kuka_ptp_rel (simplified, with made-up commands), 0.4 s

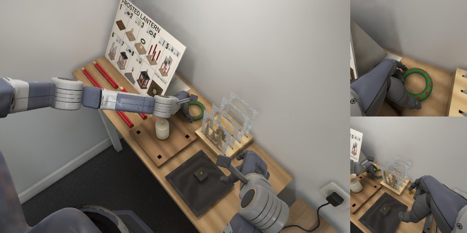R joints 82 31 -67 112 54 -81 11, 449 -243 233, -1 43 -90, 100 3 1, 44, tips 15 6 124, 15 87 126, 6 44 74, -10 40 66, -22 39 60. L joints 8 44 -75 46 -2 -47 118, 648 58 16, 30 -34 -89, -75 -66 0, 63, tips 15 7 124, 16 -99 125, 6 -43 74, -10 -40 66, -21 -39 60. Torso joints 690. Base. Camera 138 -306 900, 42 36 -83, 67 -74 1

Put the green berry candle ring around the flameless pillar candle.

R: GRIP(44.3)
L: PTP_REL {A1 0.12, A2 0.08, A3 0.06, A4 0.49, A5 0.14, A6 -0.42, A7 -0.25}
L: GRIP(47.1)
L: SET_thumb({thumb_x 0.0, thumb_y -5.7, thumb_z 1.0})
L: SET_index({index_x 0.0, index_y 4.7, index_z 1.1})
L: SET_middle({middle_x 0.0, middle_y 0.0, middle_z -2.9})
L: SET_ring({ring_x 0.1, ring_y 0.2, ring_z -3.0})
L: SET_little({little_x 0.4, little_y 0.3, little_z -2.8})
